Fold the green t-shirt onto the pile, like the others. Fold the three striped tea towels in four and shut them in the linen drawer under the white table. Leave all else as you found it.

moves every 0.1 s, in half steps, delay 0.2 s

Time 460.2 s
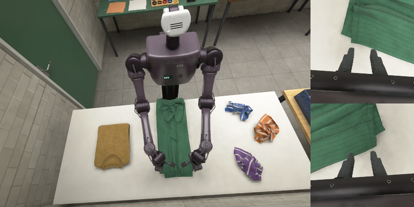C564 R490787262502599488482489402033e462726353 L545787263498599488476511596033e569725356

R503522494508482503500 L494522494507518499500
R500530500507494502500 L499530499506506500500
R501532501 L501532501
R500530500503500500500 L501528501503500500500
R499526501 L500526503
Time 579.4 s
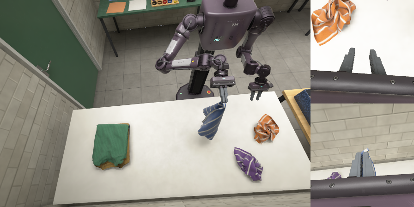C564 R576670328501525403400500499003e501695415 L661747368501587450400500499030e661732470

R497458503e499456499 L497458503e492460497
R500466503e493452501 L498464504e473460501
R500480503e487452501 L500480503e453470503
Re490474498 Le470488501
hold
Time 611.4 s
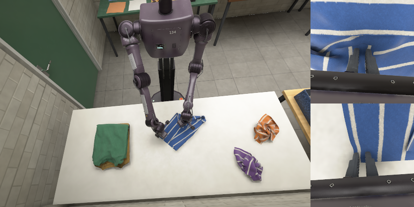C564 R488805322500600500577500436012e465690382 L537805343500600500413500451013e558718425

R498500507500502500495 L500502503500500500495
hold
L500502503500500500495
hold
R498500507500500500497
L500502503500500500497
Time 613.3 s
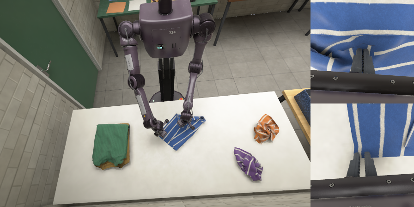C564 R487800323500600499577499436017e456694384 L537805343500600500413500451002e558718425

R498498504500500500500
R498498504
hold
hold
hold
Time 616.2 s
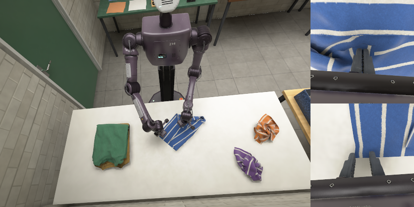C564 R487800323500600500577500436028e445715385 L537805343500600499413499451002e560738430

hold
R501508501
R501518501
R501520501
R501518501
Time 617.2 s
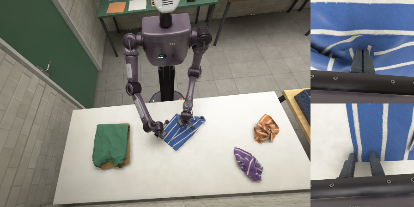C564 R487805323500600500577500436028e446715384 L537805343500600500413500451002e560739430

hold
R500500503
R500502503
R500504503
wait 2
R500506503
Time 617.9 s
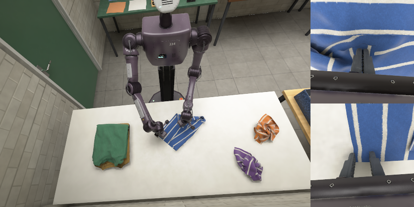C564 R487805323500600500577500436028e447715384 L537805343500600500413500451002e560739430

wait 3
R498504504
hold
R498504504500500500492
hold
hold
R498506504
hold
hold
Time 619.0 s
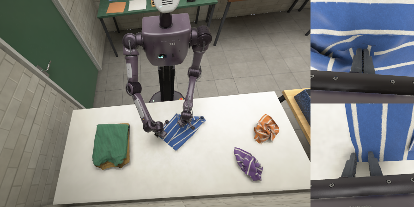C564 R487805323500600500577500436023e447715384 L537805343500600500413500451002e560739430

R498506504500500500492
R498504504
R498504504500500500497
R498506504
hold
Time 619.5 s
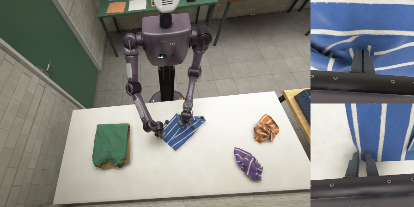C564 R488805323500600500577500436011e447715384 L537805343500600500413500451002e560739430

hold
R498506504501500501496
hold
R498506504500502500497
hold
hold
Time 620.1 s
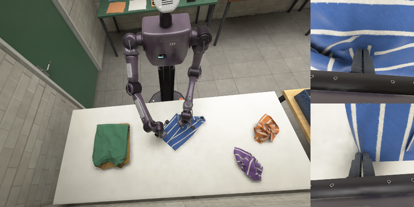C564 R488805323500600500577500436002e447714384 L537805343500600500413500451002e560739430

hold
R494488508496508498500 L506484500494490500500
R488468511490516498500 L509466497490480501500
R487456510487520498500 L511456497486476503500
R487454510487520498500 L511454497486476503500
R487454510487520498500 L511456497489476503500
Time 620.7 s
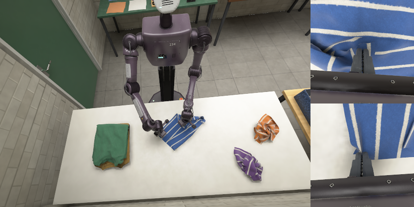C564 R487803323500600497574498432002e442717387 L538802342500600497415498447002e561739433

R487454507486520497500 L510456496487476501500
R487456507486520497500 L513458496486478503500
R487456507487520498500 L514456495486476503500
R486454508485520495500 L517452492486474505500
R481450510482520493500 L521450488483474508500
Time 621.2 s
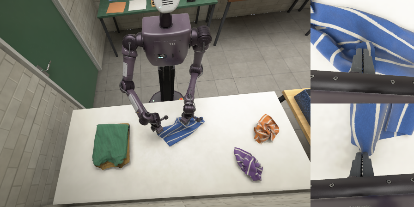C564 R483790325501599484559486420002e432721395 L541790341499599484430488430002e565739438

R477448508482520493500 L524450485479474509500
R476448507482522493500 L526450486479474509500
R479450507479522492500 L524450485480474511500
R479450507479520492500 L524450485480474511500
R479450507480520491500 L526448484480474508500
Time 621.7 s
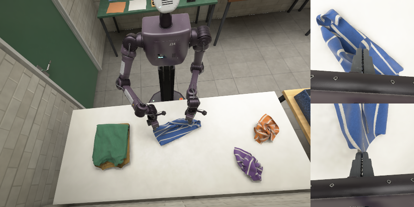C564 R477775327502594466539468414002e423724403 L547775337498594465453469418002e567739443

R479448507480520491500 L527446485479474509500
R479442504478518491500 L523442486476478512500
R477436502473516490500 L519438488474480514500
R477432502472514488500 L519434488474482514500
R477432502473514490500 L519432488474482514500
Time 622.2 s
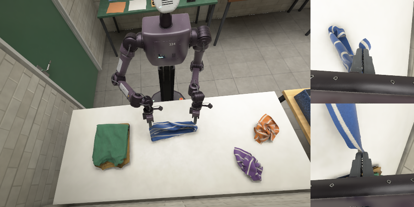C564 R472763328501586449521450416002e413723412 L554762333499586449475450417002e566739447

R479432501473514490500 L519432485471482514500
R483436502475512488500 L519438488473484512500
R489460503485508493500 L514462495484490507500
R497486503 L506488500
L503498500
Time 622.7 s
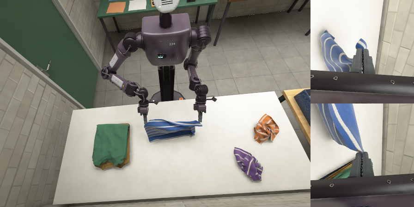C564 R465743328501569428502428431002e396712420 L559742328500569427499427431002e553738451

hold
hold
hold
hold
R501500501 L501498504
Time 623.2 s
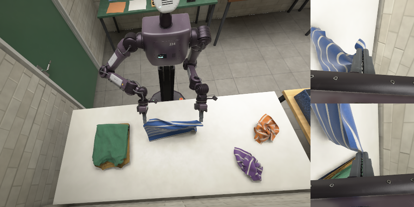C564 R465741328500568426500426432002e395710420 L560741328500567426500426433002e553738451

hold
hold
hold
L500500503499500501500
R501492501e496494498 L500494503
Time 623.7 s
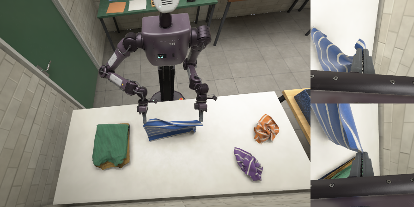C564 R464741328500568426500426432002e395710420 L560741328500567426500426433002e553738451

R501478501e497478500 L501478501e507482496
R503462503e500464500 L501462501e511468495
R503452503e503462500 L503452503e504460493
R503446503e510470502 L503446503e507460490
R501448501e508468500 L501450504e507460490
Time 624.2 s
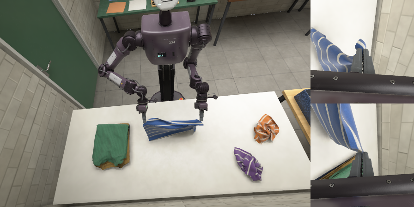C564 R464737328501567426500426433002e395706420 L560736328500567426500426433002e554734452

R501456501e501460499 L501458501e500460494
R501458501e496454498 L501460501e494458497
R500468503e487444498 L501468501e486456503
R500482503e489460500 L501484504e487472501
Re496488498
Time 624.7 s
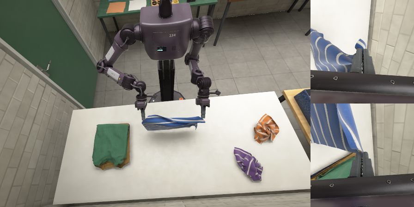C564 R465724328500567426500426433002e396696420 L560723328500567426500426433002e555722451

hold
hold
hold
L501498501
hold
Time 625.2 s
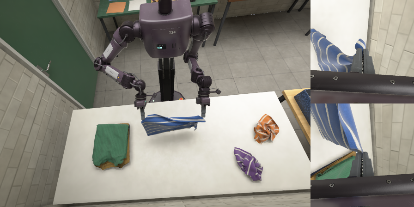C564 R464722328500567426500426433002e394690420 L560721328500567426500426433002e553718452

hold
hold
hold
hold
hold
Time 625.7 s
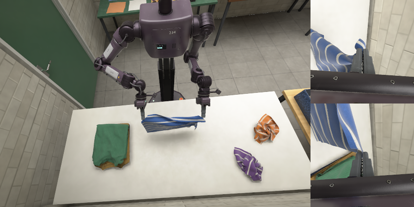C564 R464722328500568426500426432002e394691420 L560721328500567426500426433002e553718452

hold
hold
hold
hold
hold
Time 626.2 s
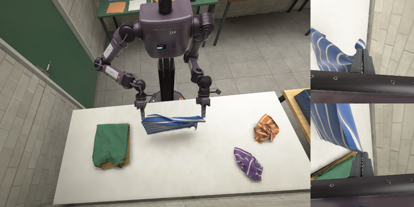C564 R464722328500568426500426432002e394691420 L560721328500567426500426433002e553718452

hold
hold
hold
hold
hold
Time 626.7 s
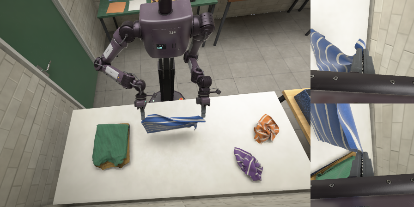C564 R464722328500568426500426432002e394691420 L560721328500567426500426433002e553718452

hold
hold
hold
hold
Le514504495
Le527506496
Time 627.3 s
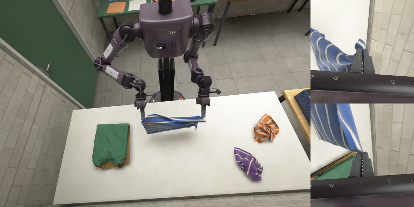C564 R464722328500568426500426432002e394691420 L560721328500567426500426433002e553718452

Le528504498
R499496501 L507498502
R493496501497500500500 L513500502
R490496501 L516500502
R487496501 L516500502
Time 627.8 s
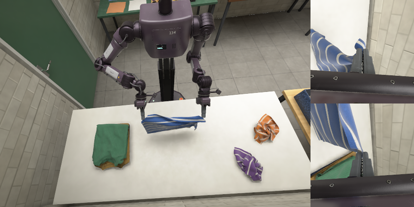C564 R464722328500568426500426432002e395691420 L560721328500567426500426433002e557719452

R493496501 L510498502
hold
hold
L506500503
R500498503
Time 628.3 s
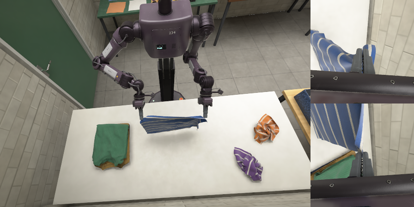C564 R462721328501567426500426433002e392689421 L562721328500567426500426433002e552719452

hold
hold
hold
hold
R502506482501502501500 L502510482503500500500
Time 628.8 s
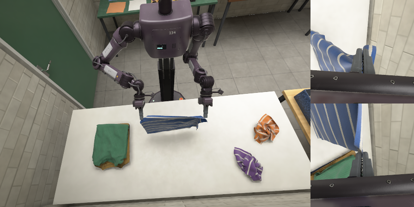C564 R462721328501567426500426433002e392689421 L563721328500567426500426433002e551718452

R502512459503502500500 L502522459
R504516449504500499500 L503528448504498499500
R501516449506500500500 L501528449506498500500e518504449
R502514453 L501524455e509500452
R502512456503500500500 L501522458503500500500
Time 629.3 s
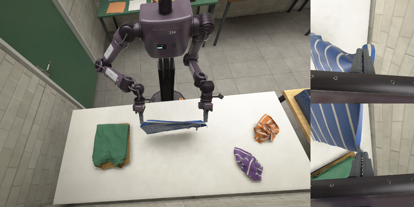C564 R462724320500569427500427431002e397692417 L563726320500569427500427431002e553719444

R502512456503500500500 L500524456503500500500
R502516456504500502500 L500526456504500499500
R501528458508500500500 L501534458508500500500
R501536460511502500500 L502540462511500500500
R501542463513502499500 L501542463513500502500
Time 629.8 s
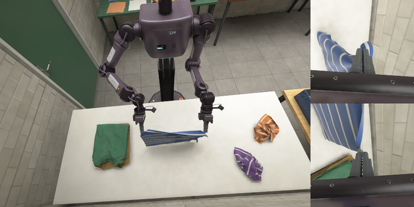C564 R462729306500572430501430428002e404695408 L562733307501572431500431428002e554719431

R502540470511500500500 L502540470511500500500
R502536496510500502500 L502536496510500499500
R501532521508500500500 L501532521508500500500
R501530533506500500500 L501530533506500500500
R498530535506500500500 L501530535506500500500
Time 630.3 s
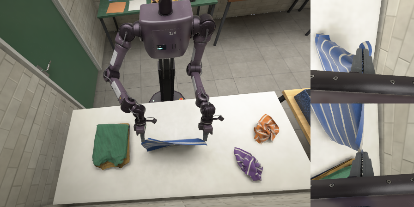C564 R463741297500579439500439421002e412696401 L562745298500579439500439421002e555717421

R501530538507500499500 L501532538508500500500
R501532541508500500500 L501534541508500500500
R500532544508500500500 L500532544508500500500
R500532547508500500500 L500532547508498500500
R499530548508500500500 L502532548506498500500
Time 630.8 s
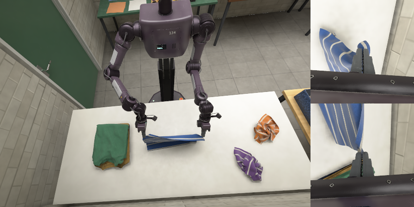C564 R463750307500583444500444417002e410698406 L562754307500583445500445417002e555718428

R499532548508500500500 L502532548506500500500
R500532547507500502500 L500532547508500500500
R500532547507502502500 L502532545508500500500
R502532548508502500500 L503532547508500500500e508500526
R503532550510500499500 L500532550511500500500
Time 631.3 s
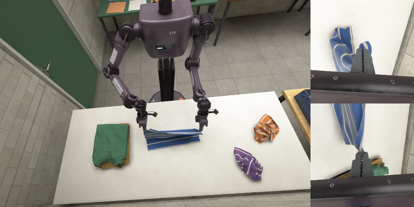C564 R462759320500587451500451413002e408700412 L562763320500587451500451413002e554719437

R500530550508500500500 L502530551510500499500
R499530551508500500500 L502530551508500500500
R500530552510500499500 L502530551508500500500
R500530550510500502500 L502530551508500500500
R500530550510500502500 L502532551508500500500
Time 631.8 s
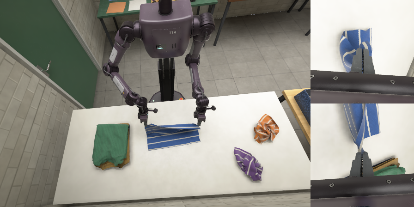C564 R462768333500591458500458409002e406701419 L562773333500591459500459409002e555719446

R500528547508500500500 L502530545508500500500
R501516530 L502516528506500500500
L501504510
hold
hold
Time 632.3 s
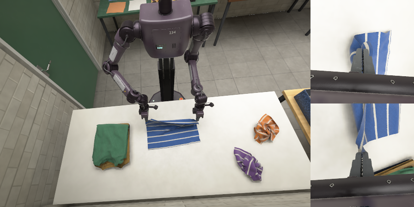C564 R462775345500594465500465406002e404702423 L562780345500594465500465406002e554718454

hold
hold
hold
hold
hold
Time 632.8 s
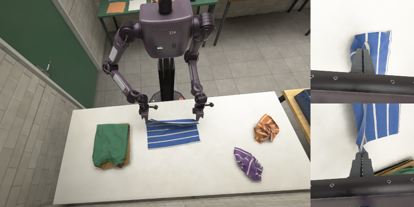C564 R462776345500594465500465406002e404702423 L562780345500594465500465406002e554718454

hold
hold
R503504483504498502500 L503502492503498500500
R505508465507498502500 L505504482507496502500
R505510456508498500500 L506506475508498500500
R505510456508498500500 L506506475508498500500
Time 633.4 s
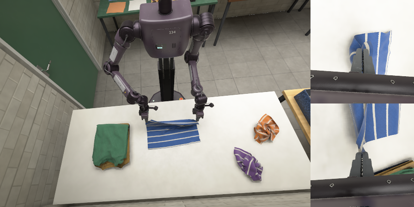C564 R463776342500594467501467406002e406702422 L562780344500594467501467406002e554719452

R505508459507498502500 L505504479507498502500
R504506460506498500500 L505502482506498500500
R502506462506498500500 L503502480506498500500
R504506463507498502500 L503502480507498502500
R502504476 L503502489
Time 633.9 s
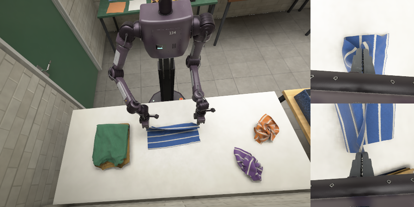C564 R464779329500596474503474404002e415705411 L563782337500596474503474404002e556720442

L503500497
hold
R500496506500500500500
hold
hold
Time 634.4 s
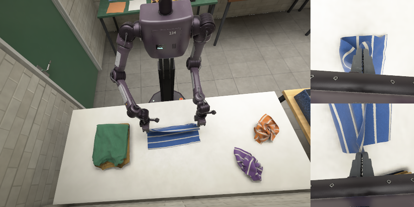C564 R464780325500597476504476403002e419704406 L564783334500597476504476403002e556719437

hold
hold
hold
R500498503
hold
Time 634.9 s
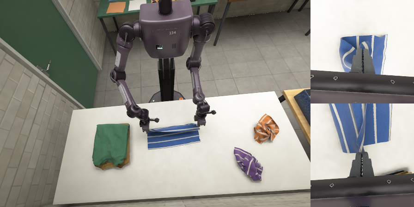C564 R464780325500597477504477403002e420704406 L564783334500597476504476403002e556719437

hold
hold
R500500500 L501502501
R500510500e502512496 L501512501e506514494
R500528503e502530496 L500528503e507532496
R500540503e503540497 L500540503e503542494
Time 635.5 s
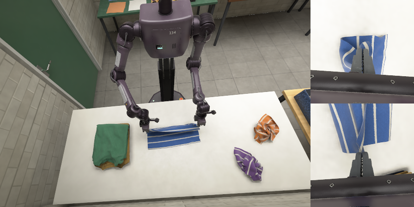C564 R464781325500597476504476403002e420704406 L564783334500597476504476403002e556719437

R501544501e503540497 L501546501e502540493
R501544501e503538497 L501544501e500538492
R500534503e502538496 L503534503e500538494
R500516503e500530497 L501516501e503530494
L500504503e503514494
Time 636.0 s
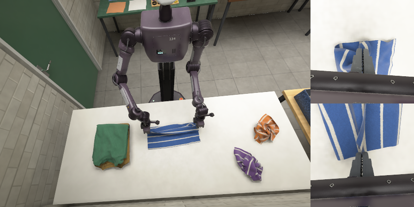C564 R464792325500597476504476403002e420714406 L564794334500597476504476403002e557730437

R500498503 Le502500493
hold
hold
hold
R500504486506498500500 L502504493506498500500
R502510473511496500500 L502506484511496500500
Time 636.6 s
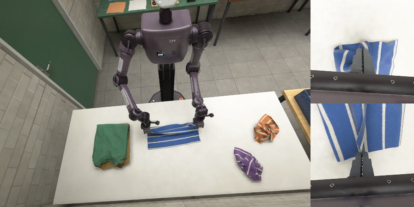C564 R464794325500597476504476403002e420718406 L564796334500597476504476403002e557733437

R502512468511496500500 L505508479513496499500
R502512468511498500500 L506508480513496499500
R503510469513498502500 L503508483511496500500
R502508470511496503500 L502506484511496500500
R501508472510496502500 L503506483513496502500
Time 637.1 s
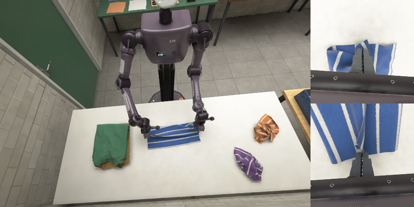C564 R464797318501599485506485401002e428715396 L564798330501599485507485401002e559732428

R502508470511496500500 L503506483513496502500
R501508472511496500500 L502506484511496500500
R498506472510498502500 L503504486510498499500
R499504484507498502500e566448459 L503502492507498499500
Re530478485
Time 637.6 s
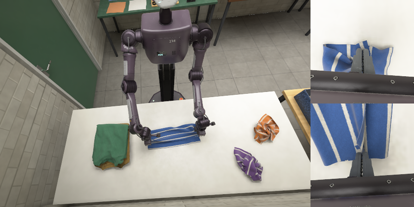C564 R465800309501600496510496401002e442705381 L564801325500600496510496401002e560729415

R497500511
L498496504500500500500
hold
hold
hold
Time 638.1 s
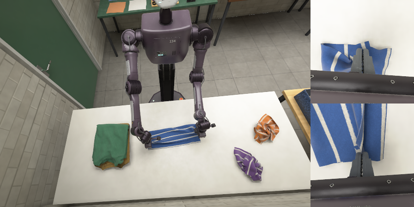C564 R466801306501600500511500401002e451698376 L565801323500600500511500401002e560728412

hold
R497496494487502501500e478524515 L503498497
R498496483476502501500e455548534 L503500492
R499500482473500501500e458544537 L503500489
R499500479475500499500e471530528 L503500492500502500500
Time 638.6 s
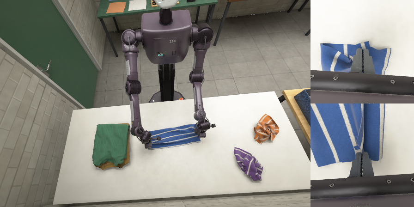C564 R465801304500600496510496401002e448701378 L565801322500600500511500401002e560727411

R499504487484500501500 L503504494
R499506496493500501522 L504508499500500500523
R500504503
hold
hold
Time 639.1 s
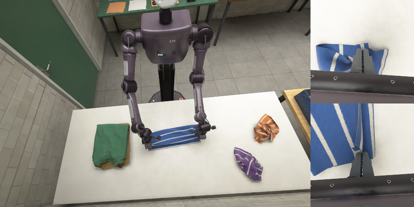C564 R466802299500598479511479403002e441708384 L565803320500600500510500401002e560726408

hold
hold
R503492503 L499492501
R501458501497500500500 L500460497492500500500
R500428503494502500500 L500430494486500500500
